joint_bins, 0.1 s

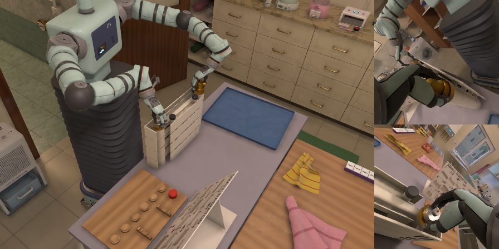R joints 77 63 -84 129 85 -111 152, 415 -208 1100, -1 1 -100, 86 -51 -1, 35, tips 12 16 104, 20 63 105, 5 64 105. L joints 74 35 -65 62 148 -102 -54, 493 83 1099, 0 0 -100, 55 83 0, 35, tips 14 -16 104, 20 -63 105, 5 -64 106. Torso joints 406. Base. Camera 821 -1034 1968, -23 68 -69, 93 36 4

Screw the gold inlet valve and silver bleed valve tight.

130 128 127 128 131 126 133 108 128 126 128 128 129 128 128 129 128 128 127 128 127 129 126 126 109 129 130 128 128 126 128 128 126 128 128 128 128 128
